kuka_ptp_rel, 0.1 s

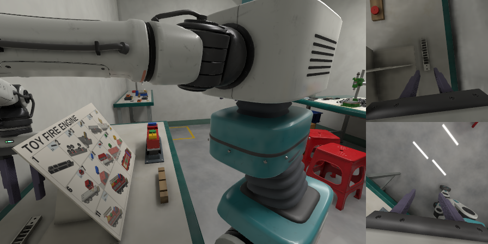R joints 93 72 -77 117 -81 104 128, 379 -329 238, 0 0 -100, -99 -16 0, 77. L joints 102 75 -119 86 -88 84 -18, 384 530 79, -19 8 -98, 46 89 -2, 46. Torso joints 387. Base. Camera -163 450 395, 73 -61 -30, -64 -77 -1

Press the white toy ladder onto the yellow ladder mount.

L: PTP_REL {A1 -0.59, A2 -0.06, A3 -0.14, A4 -0.16, A5 -0.05, A6 -0.72, A7 -0.04}
